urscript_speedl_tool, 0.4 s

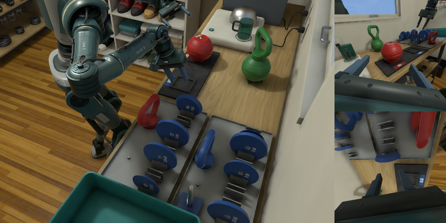R 45 691 832, 38 93 0, -88 36 32, 46. L 62 739 1375, 51 9 -86, -82 35 -45, 110. Base. Camera 1712, 0 72 69, 100 0 0

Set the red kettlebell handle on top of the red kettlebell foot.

speedl(in_tool([0.188, 0.121, -0.071, -0.54, 0.21, 0.25]), a=5) # right
rq_move(147) # right
speedl(in_tool([0.000, 0.000, 0.000, 0.00, 0.00, 0.00]), a=5) # left
rq_move(0) # left
set_base([0.000, 0.000, 0.000])
